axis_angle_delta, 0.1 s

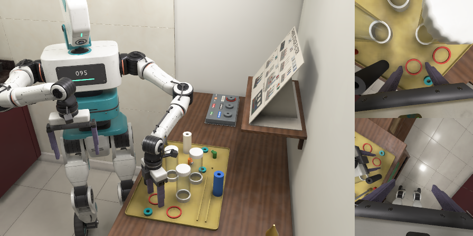R 508 -15 252, 0 0 -100, 0 -100 0, 128. L 550 254 18, 0 0 -100, 93 36 0, 78. Base. Camera 1506 185 985, -84 14 -53, 18 98 -1

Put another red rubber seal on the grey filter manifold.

left position: 0.0 0.0 0.0; gripper: 4.6
base: 0.0 0.0 0.0
